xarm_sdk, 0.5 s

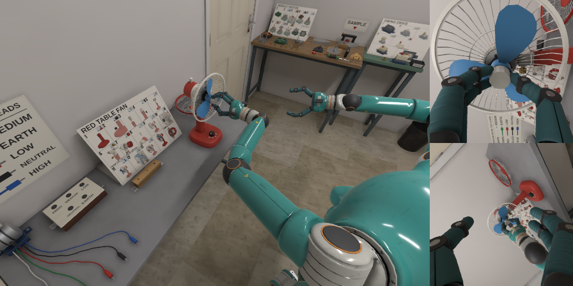R 606 -228 260, 77 58 -28, -55 38 -74, 90, tips 0 -54 145, 12 53 146, -12 53 147. L 767 98 269, 91 42 1, -5 12 -99, 24, tips 0 21 145, 12 -20 146, -12 -21 146. Base. Camera 84 492 796, 60 -35 -71, -48 -88 2
right.set_servo_cartesian([606.2, -227.6, 260.5, -110.6, 37.9, -66.2])
right.set_gripper_position(604)
right.move_thumb(0.0, -53.9, 145.4)
right.move_index(11.5, 52.9, 146.5)
right.move_middle(-11.5, 52.6, 146.7)
left.set_servo_cartesian([767.5, 98.5, 268.8, -89.6, 7.2, -65.1])
left.set_gripper_position(163)
left.move_thumb(0.0, 21.0, 145.1)
left.move_index(11.5, -19.8, 146.0)
left.move_middle(-11.5, -20.9, 146.2)
base.move(0.0, 0.0, 0.0)

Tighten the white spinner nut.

right.set_servo_cartesian([606.2, -227.6, 260.3, -110.6, 37.8, -66.2])
right.set_gripper_position(605)
right.move_thumb(0.0, -54.2, 145.3)
right.move_index(11.5, 53.3, 146.5)
right.move_middle(-11.5, 52.7, 146.6)
left.set_servo_cartesian([767.0, 99.2, 270.9, -89.8, 73.2, -65.1])
left.set_gripper_position(58)
left.move_thumb(0.0, 0.6, 136.6)
left.move_index(11.5, -3.6, 140.9)
left.move_middle(-11.5, -4.5, 140.1)
base.move(0.1, 0.1, 0.0)
